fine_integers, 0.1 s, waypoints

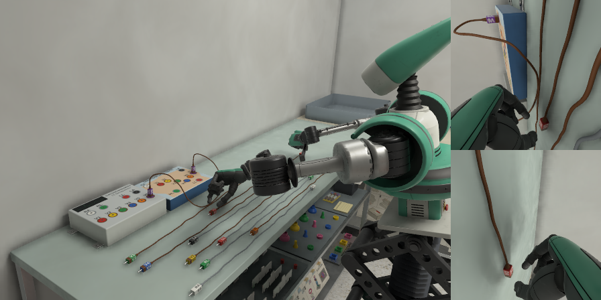R 553 -409 838, 0 -82 -57, 100 -1 0, 12, tips 15 28 124, 15 66 126, 7 44 74, -10 40 66, -21 39 59. L 558 269 838, -1 82 -57, -100 -1 0, 11, tips 15 -28 124, 15 -66 125, 6 -43 74, -10 -40 66, -21 -39 60. Base. Camera -100 1155 1419, 54 -77 -34, -82 -58 2
55320,-40903,83812,16483,16364,-8544,1183,1501,2793,12409,1519,6552,12584,669,4399,7369,-1002,4045,6645,-2109,3935,5937,55765,26948,83790,-16505,16296,8597,1113,1486,-2832,12400,1529,-6584,12526,586,-4306,7378,-976,-3990,6620,-2111,-3870,5986,0,0,0

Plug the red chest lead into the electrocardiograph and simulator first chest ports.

55320,-40903,82312,16482,16373,-8549,1210,1563,2837,12408,1506,6533,12581,665,4404,7384,-1008,3999,6623,-2145,3949,5932,55765,26948,82290,-16523,16318,8566,1155,1554,-2825,12400,1509,-6578,12541,668,-4346,7333,-983,-4013,6553,-2085,-3861,5988,4,-69,-4
